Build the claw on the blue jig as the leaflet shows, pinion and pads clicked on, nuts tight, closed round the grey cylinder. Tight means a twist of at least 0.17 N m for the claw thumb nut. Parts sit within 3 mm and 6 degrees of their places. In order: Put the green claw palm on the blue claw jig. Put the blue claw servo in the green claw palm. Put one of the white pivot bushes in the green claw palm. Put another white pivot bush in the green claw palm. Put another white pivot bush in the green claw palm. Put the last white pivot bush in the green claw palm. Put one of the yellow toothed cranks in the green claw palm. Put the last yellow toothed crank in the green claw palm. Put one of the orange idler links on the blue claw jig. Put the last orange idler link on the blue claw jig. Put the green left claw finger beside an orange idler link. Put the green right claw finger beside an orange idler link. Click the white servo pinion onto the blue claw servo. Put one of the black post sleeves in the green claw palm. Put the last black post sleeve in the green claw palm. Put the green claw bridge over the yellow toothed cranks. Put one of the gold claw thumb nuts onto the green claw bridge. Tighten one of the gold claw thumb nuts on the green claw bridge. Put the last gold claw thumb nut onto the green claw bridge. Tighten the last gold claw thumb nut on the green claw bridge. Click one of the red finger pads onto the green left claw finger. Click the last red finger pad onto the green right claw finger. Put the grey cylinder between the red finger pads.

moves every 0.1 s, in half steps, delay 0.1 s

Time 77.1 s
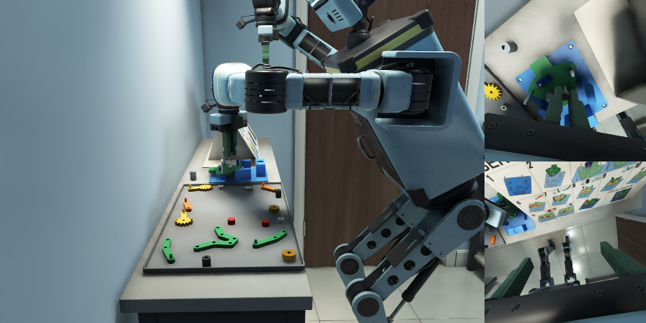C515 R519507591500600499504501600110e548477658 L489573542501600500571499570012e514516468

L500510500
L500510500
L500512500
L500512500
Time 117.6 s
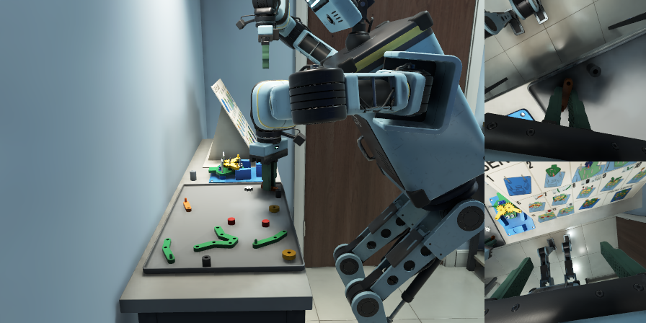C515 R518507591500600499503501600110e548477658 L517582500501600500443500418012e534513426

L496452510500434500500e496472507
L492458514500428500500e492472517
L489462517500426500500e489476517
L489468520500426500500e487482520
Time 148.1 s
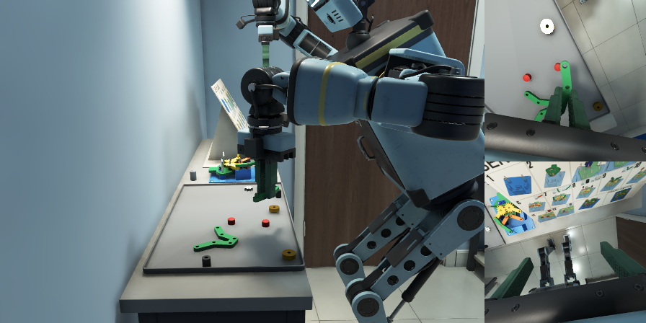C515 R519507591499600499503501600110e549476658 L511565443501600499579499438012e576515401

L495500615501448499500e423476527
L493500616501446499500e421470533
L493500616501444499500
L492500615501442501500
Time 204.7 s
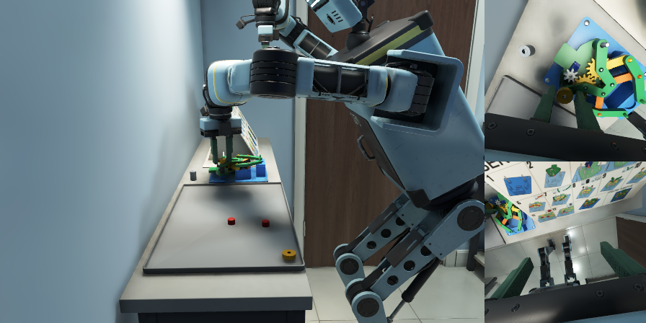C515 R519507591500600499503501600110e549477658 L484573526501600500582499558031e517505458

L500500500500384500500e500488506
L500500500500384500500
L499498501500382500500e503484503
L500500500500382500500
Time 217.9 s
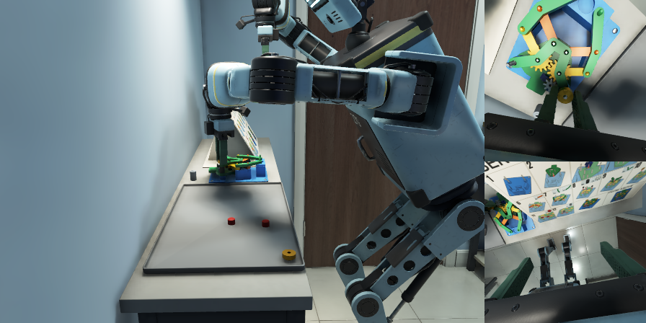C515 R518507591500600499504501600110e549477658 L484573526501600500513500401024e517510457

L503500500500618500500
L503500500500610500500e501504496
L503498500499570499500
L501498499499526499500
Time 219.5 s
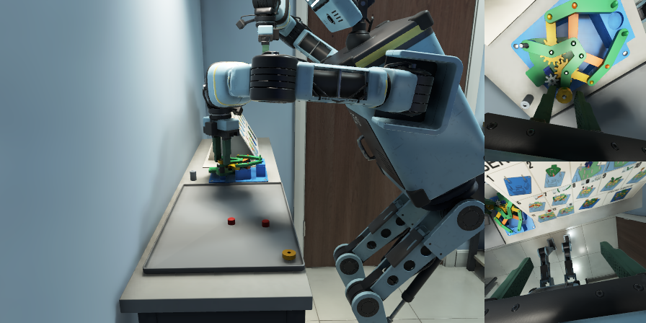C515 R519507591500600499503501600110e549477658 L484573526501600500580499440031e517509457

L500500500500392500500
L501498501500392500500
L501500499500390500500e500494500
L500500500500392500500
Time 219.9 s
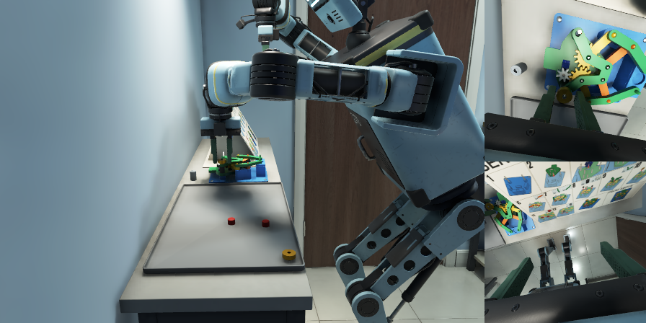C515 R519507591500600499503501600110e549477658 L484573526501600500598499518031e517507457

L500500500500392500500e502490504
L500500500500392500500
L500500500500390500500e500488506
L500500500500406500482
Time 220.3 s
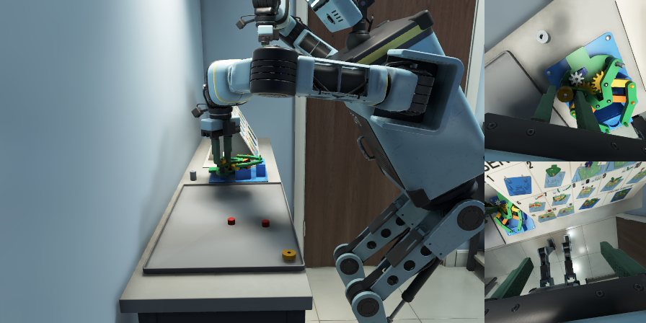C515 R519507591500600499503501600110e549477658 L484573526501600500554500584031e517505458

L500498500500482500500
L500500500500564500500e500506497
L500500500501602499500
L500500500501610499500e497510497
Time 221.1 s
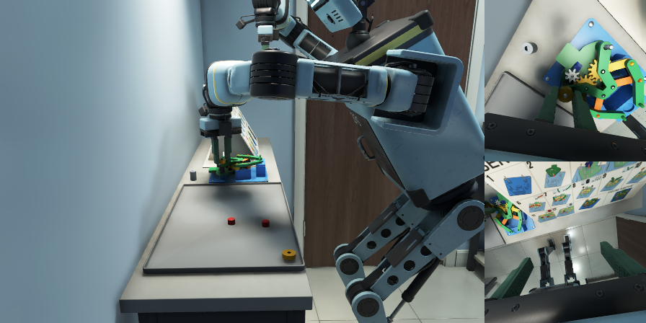C515 R518507591500600499504501600110e549477658 L484573526501600500580499560023e517507457

hold
hold
L500500500500516500500e500494500
L500502500500530500500
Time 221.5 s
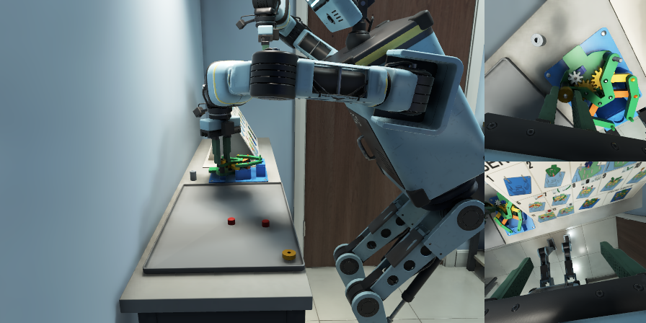C515 R519507591500600499504501600110e549477658 L484573526501600500578499563022e517507457

L500502500500524500500
hold
hold
L500502500500502500511
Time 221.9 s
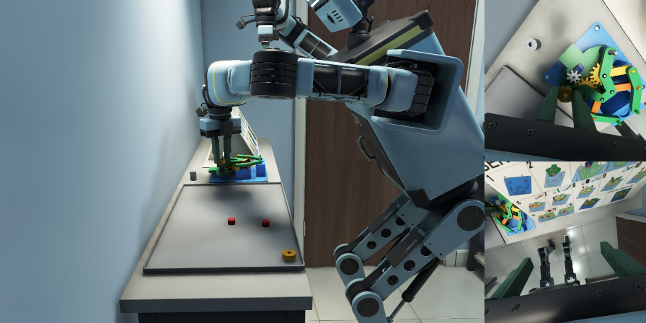C515 R519507591500600499503501600110e549477658 L484573526501600500585499553023e517507457

hold
L500500500
hold
L500496500
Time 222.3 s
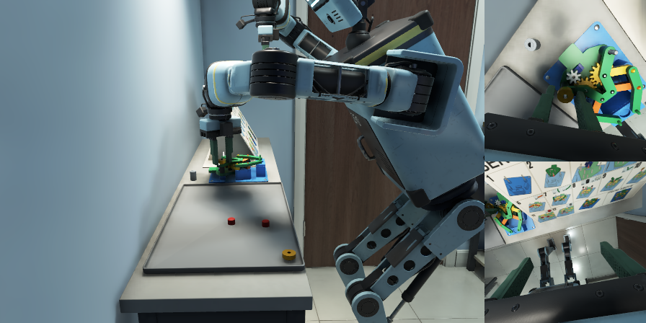C515 R519507591500600499503501600110e549477658 L484574526501600500585499552034e517507457

L500484500
L503470494
L511462464500494500500
L521466433503488500505
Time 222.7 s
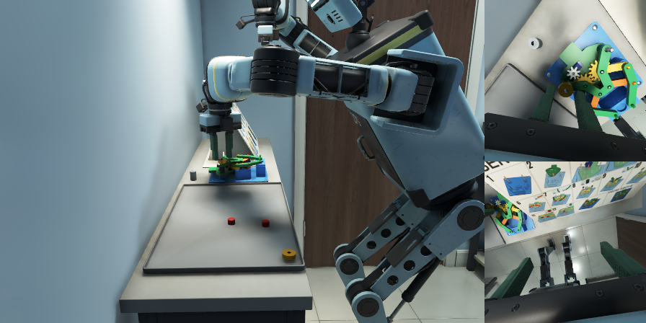C515 R518507591500600499503501600110e549477658 L485568523501600500585499553034e519505454

L529478407504482501500e546486406
L533492394503478503500e555492402
L535498391501476501500e564500401
L535500391501474501500
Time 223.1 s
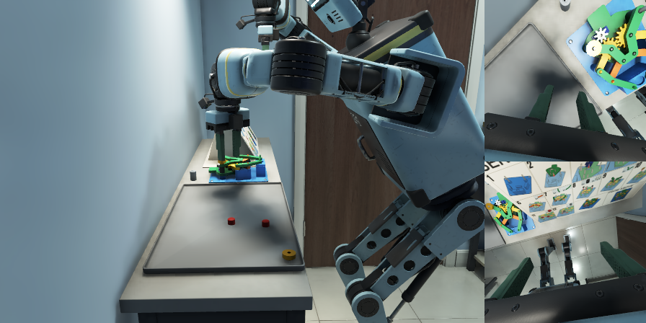C515 R519507591500600499503501600110e549477658 L492565501499600502575499566039e530503433

L534500390503474503500
L534502390503472503500
L534500390503472503500
L535500391503472503500e598518432
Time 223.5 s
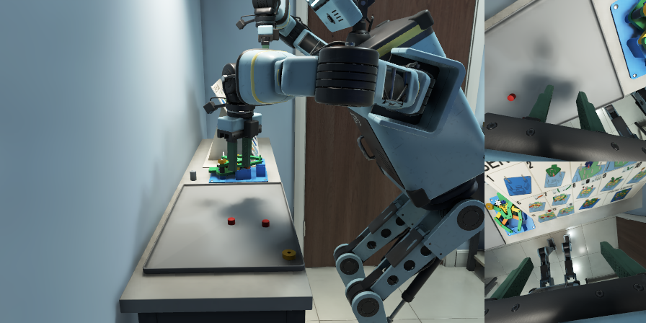C515 R519507591500600499503501600110e549477658 L499565477496600504560499580039e550508414

L535500391502470504500
L532500391502470504500
L534500390502470504500
L534500390500470503500
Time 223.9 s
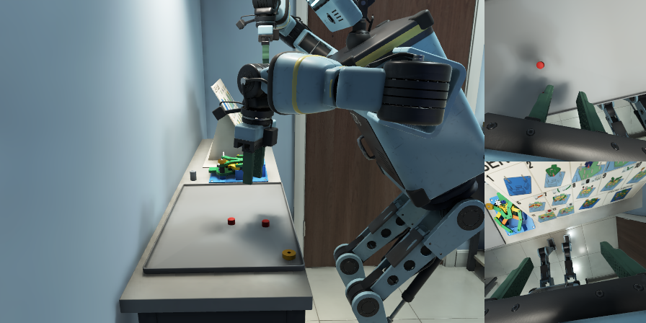C515 R519507591500600499503501600110e549477658 L507565453491599505540499592039e573514402

L534500390500472503500
L534500390502472504500
L534502390502474504500
L534508390499476504500e576532500
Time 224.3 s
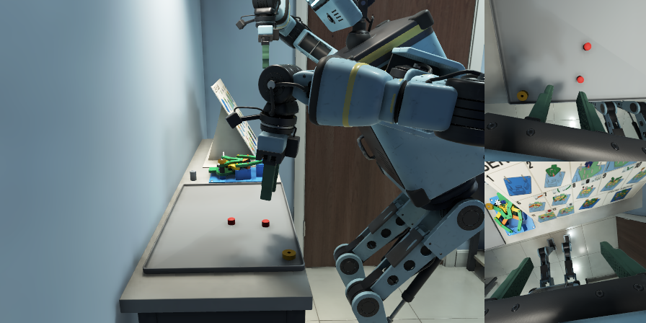C515 R519507591500600499503501600110e549477658 L515565429487599504520499598039e593520399

L531526398499476504500e568532503
L526548415500480503500e555526505
L516560444499486501500e534516504
L507558474499490501500
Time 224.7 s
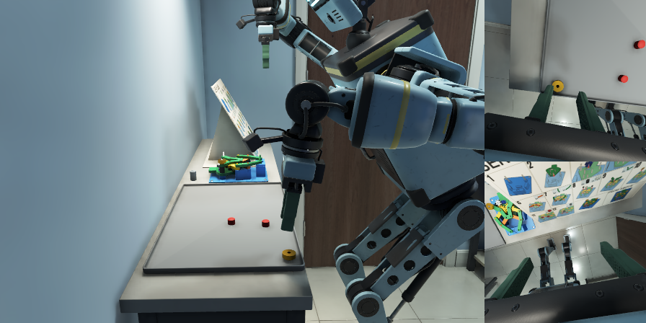C515 R519507591499600499503501600110e549477658 L520574410485599501505500600039e605526400

L501534493499494501500
hold
hold
hold
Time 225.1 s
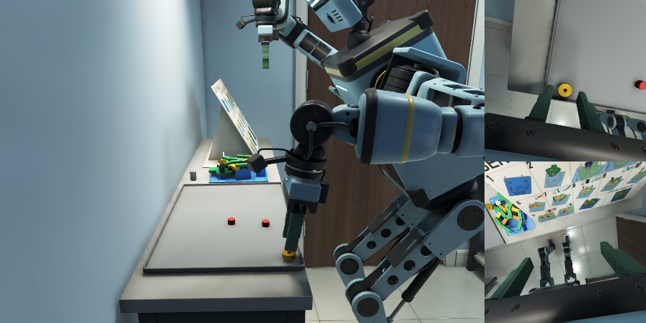C515 R519507591500600499504501600110e549477658 L521578409484599500503500600039e606526400

L500514500
L499530501
L500532500
L500526500
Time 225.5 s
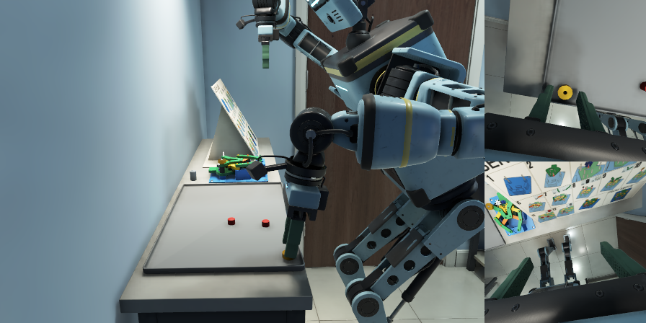C515 R519507591500600499503501600110e549477658 L520583409484599500503500600039e606526400

L500514500
L500504500500500500461
hold
hold
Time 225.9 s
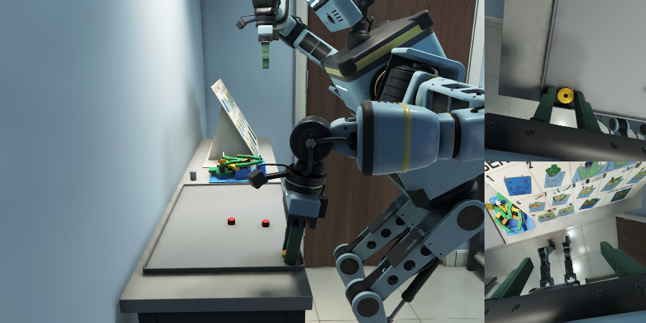C515 R519507591500600499503501600110e549477658 L521585409484599500503500600024e606526400

hold
L500496500
L499476501500502500500
L499450504500506500500
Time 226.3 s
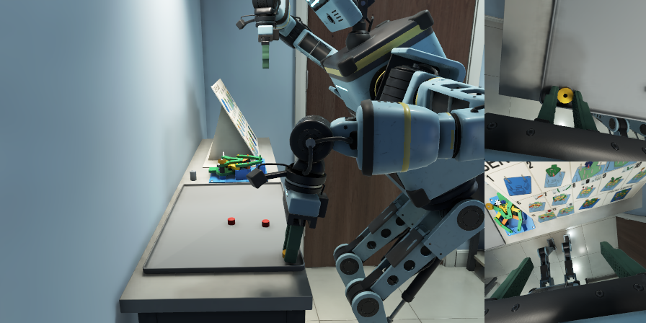C515 R519507591500600499503501600110e549477658 L520583409484599500503500600024e606526400

L496424516500512500500
L491408530500516500500e477496498
L484416559500520500500e463490496
L477438584500524500500e449482496
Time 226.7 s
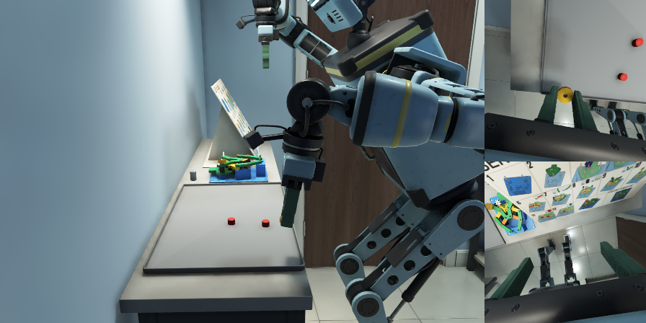C515 R519507591500600499503501600110e549477658 L518565417484599502515500599024e602524399

L473468603501526499500
L470488609501526499500
L471500612500528500500
L471500612501530501500
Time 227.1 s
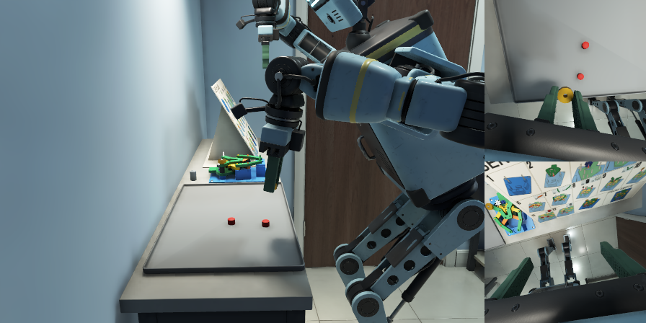C515 R519507591500600499503501600110e549477658 L512561440485599505534500594024e587518399

L471500612501530501500
L471500612500530500500
L469500613500532500500e405464532
L469500613503532500500e405462541
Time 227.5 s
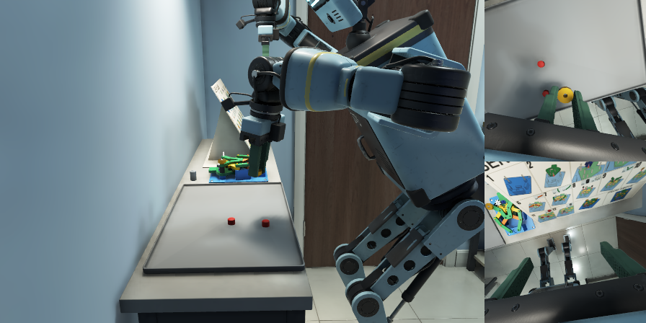C515 R519507591500600499503501600110e549476658 L506561464487599509555500583024e567511404

L471500612503532500500e407468548
L471500612500532500500e406476555
L471500612501530501500e411474564
L471500612501530501500
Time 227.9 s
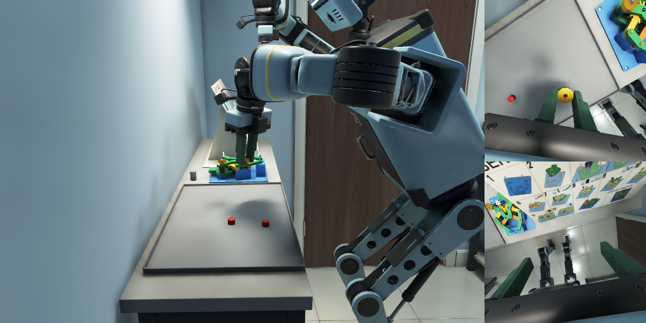C515 R518507591499600499503501600110e549476658 L499561489490599512574499568024e546505417

L472500610500530500500
L471498612500530500500
L471500612501528501500e430490591
L472500610501528501500e439492593
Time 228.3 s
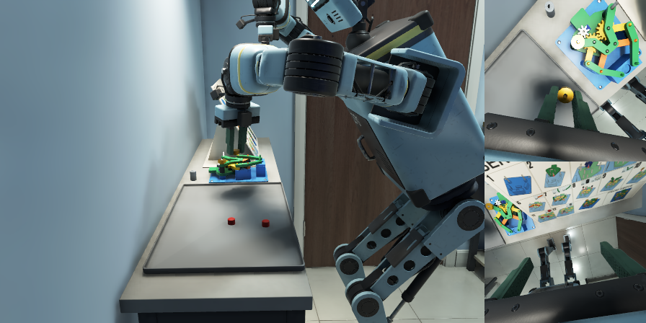C515 R519507591500600499503501600110e549477658 L493561514493599514587499550024e529502435

L472500610501526501500e446498594
L472502610501524501500e452502600
L470506609501522501500e459506601
L473512600501518501500e467514595
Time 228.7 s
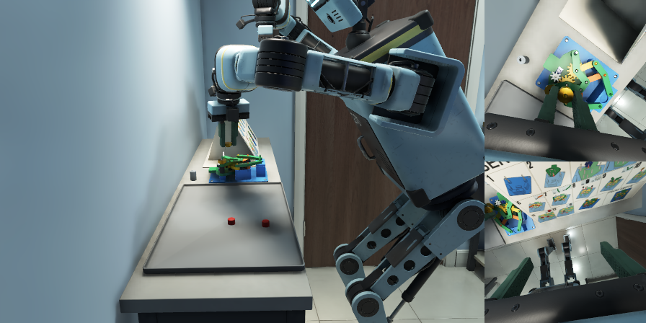C515 R519507591500600499503501600110e549477658 L487562538496599516595499532024e518502457

L480522572501512501500e477518572
L487530540500508500500e488518543
L495522514500504500500e495510517
hold
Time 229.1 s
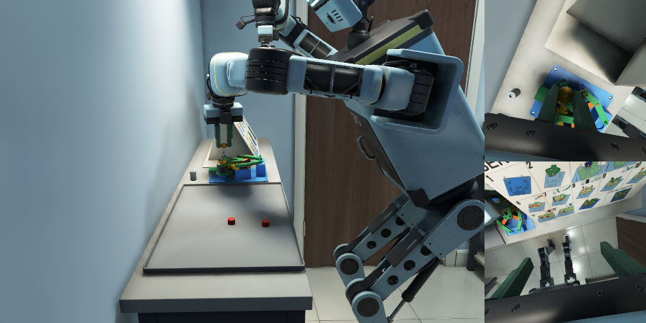C515 R518507591500600499504501600110e549477658 L484567549498599516597498525024e514506468

L499498499
hold
hold
L500504497
L500508497501500501500
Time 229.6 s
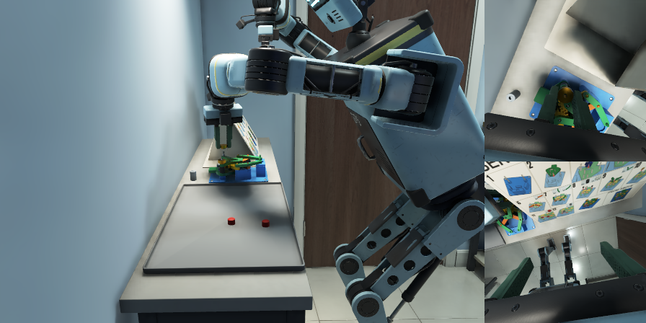C515 R519507591500600499503501600110e549477658 L484567549497599516597499525024e515506468

L499510499
L500510500
L500510500
L500512500
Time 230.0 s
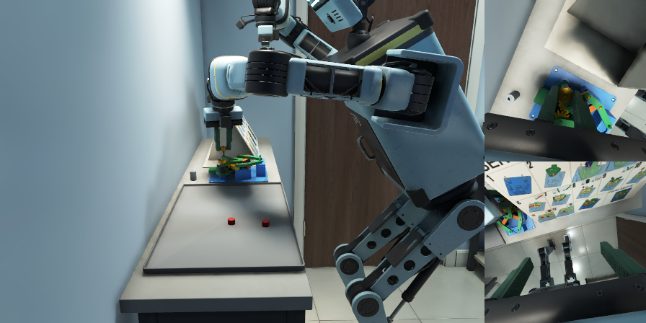C515 R519507591500600499503501600110e549477658 L484569548496598517597499525024e514507468

L500512500
L500510500
L500510500
L500510500
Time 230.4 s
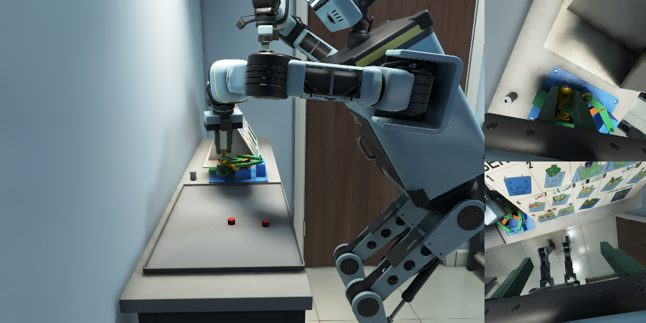C515 R519507591500600499503501600110e549477658 L484572548497598517597499525024e514508468

L500506500
hold
hold
L500506500500542500504
L500506500500586500500e496514510
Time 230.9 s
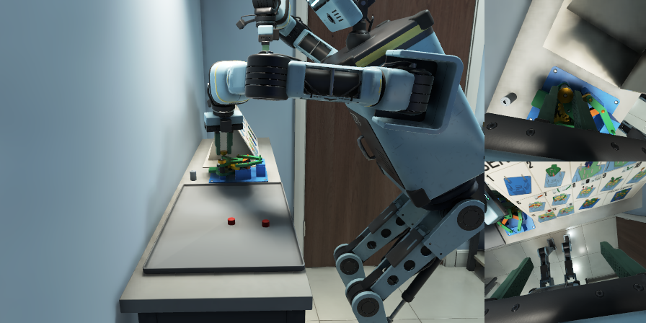C515 R519507591500600499503501600110e549477658 L484572549497598517598499522024e514510468

L500506500500602500500
L500506500499602501500
L500506500499604501500
L500506500500604500500e497512530
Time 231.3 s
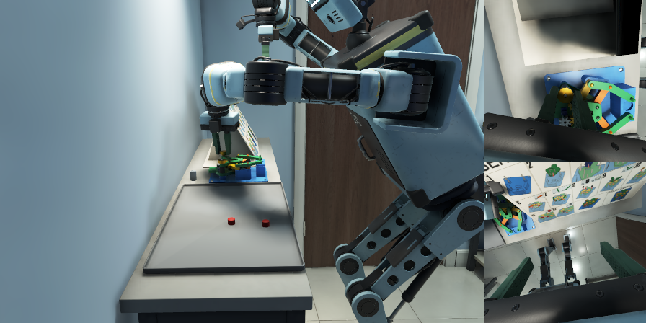C515 R519507591500600499503501600110e549477658 L484572549510598515586499449024e513513472

L500506500500604500500
L501506499500588500510
L500506500500516500507e501500501
L500506500500438500500
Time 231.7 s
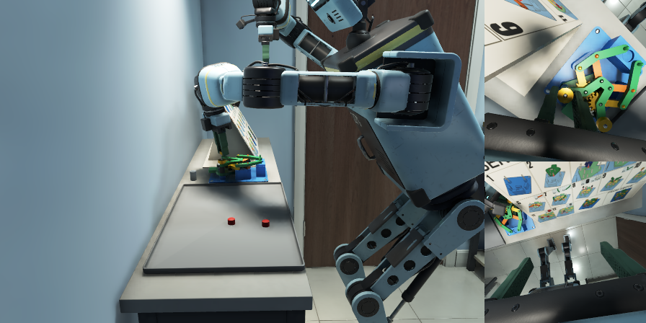C515 R519507591500600499503501600110e549477658 L484572548517598506538499408024e513514477

L500506500500402500500
L500504500500394500500e504488466
L500500500500396500500
L500498500500398500500
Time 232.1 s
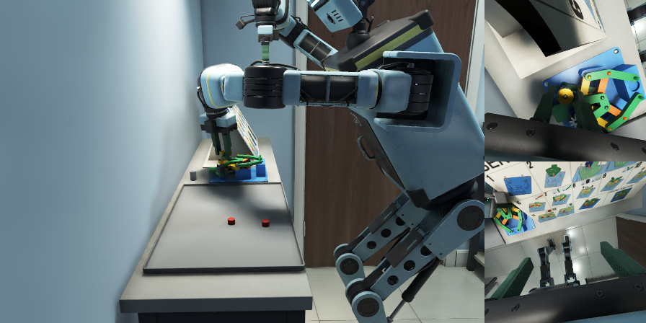C515 R518507591500600499503501600110e549477658 L484573548509598515589499455031e513512470

L500500500500398500500e505478483
L500500500500398500500
L499500499500400500500
L500500500500402500487e502476504
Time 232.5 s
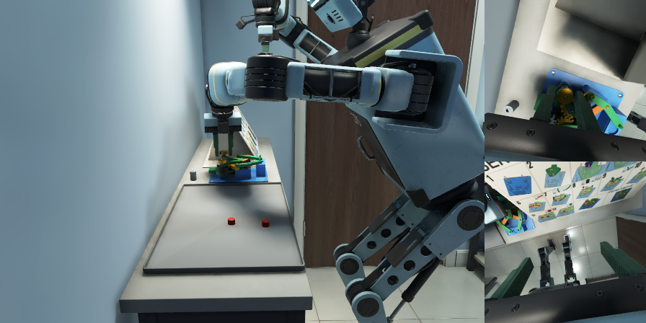C515 R519507591500600499504501600110e549477658 L484573548496599516596499530031e514508468

L500498500500460500500
L500498500500540500500
L500498500501588499500
L500498500501600499500
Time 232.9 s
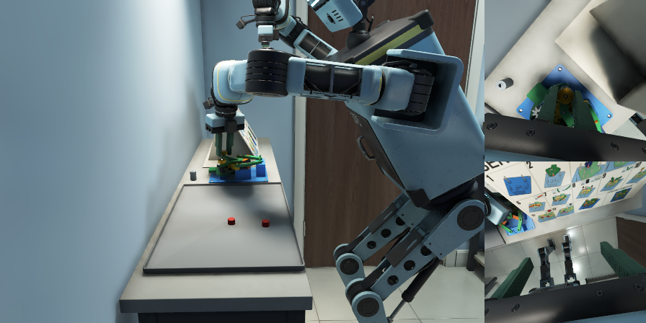C515 R518507591500600499503501600110e549477658 L484573548495599516593499536024e514509468

L500500500500600500500e495538509
L500500500499600501500
L500500500501602501500
L500500500501604501500e495508528
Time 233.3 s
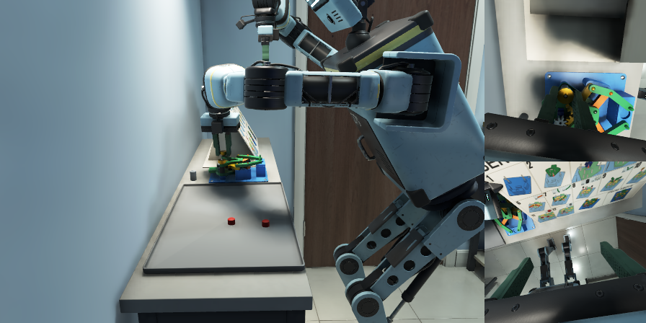C515 R518507591500600499504501600110e549477658 L484573548508598516592498462024e513516471

L500500500501606501500
L500500500499606501500
L500500500500566500510
L501500501501482501507e501494490
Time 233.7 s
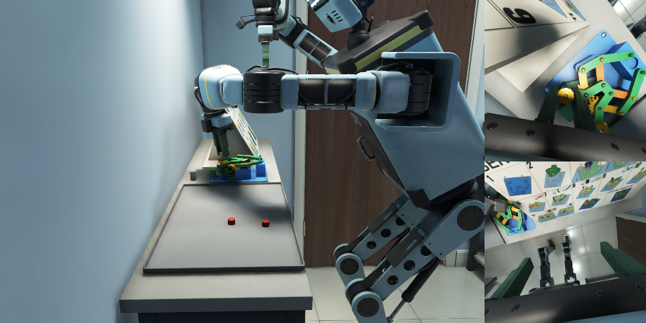C515 R518507591500600499504501600110e549477658 L484573548517598506541499409024e512517478

L500500500501418501500
L500500497500396500500
L500500500500394500500e506490464
L500500503500398500500
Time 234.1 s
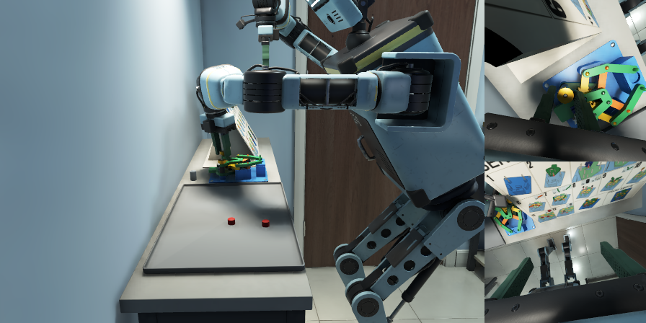C515 R519507591500600499503501600110e549477658 L484573548510598514584499445031e513515471

L500500500500400500500e503482481
L500500500500398500500
L500498500500398500500
L500500500501400499500e501484499
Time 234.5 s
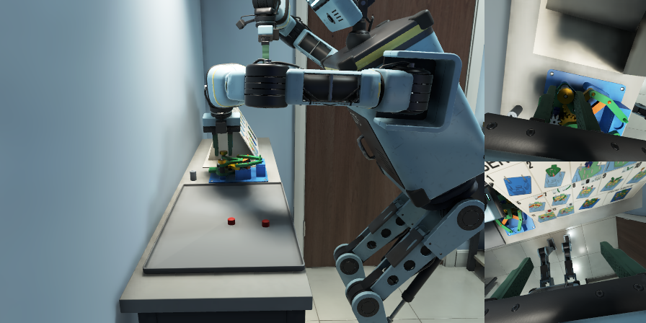C515 R519507591500600499503501600110e549477658 L484573549497599517598499519031e514512468

L497500500501420499487
L500500500500492500500
L500500500500564500500e500508497
L500500500500596500500
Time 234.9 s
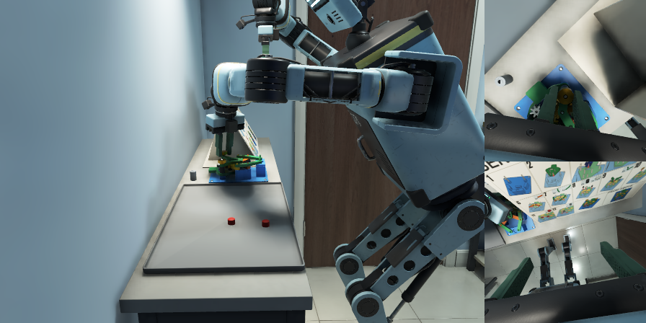C515 R519507591500600499503501600110e549477658 L484573549493599516589499546024e514511467

L500500500500600500500
L500500500500600500500e498514511
L500500500500600500500
L500500500500602500500
